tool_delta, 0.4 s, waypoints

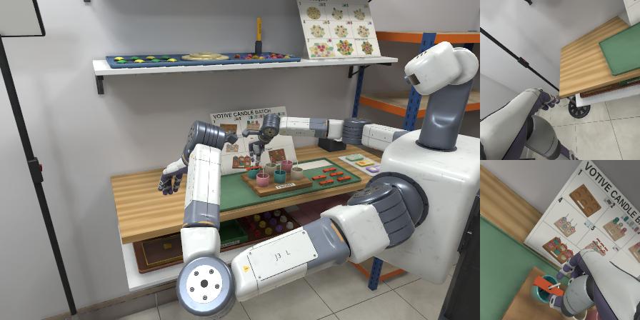R 75 573 1339, 0 100 1, -39 -1 92, 18, tips 16 24 125, 15 68 126, 7 44 66, -10 42 59, -22 41 53. L -138 440 780, 0 100 0, 73 0 -68, 96, tips 15 12 123, 21 -106 124, 4 -106 125, -12 -107 122, -28 -104 102. Base. Camera 675, 1 39 92, 100 -2 0

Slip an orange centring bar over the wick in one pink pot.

R438481453500500500495t500503500i500499500m500500504r500498505l500499505 L500500500 B500501500
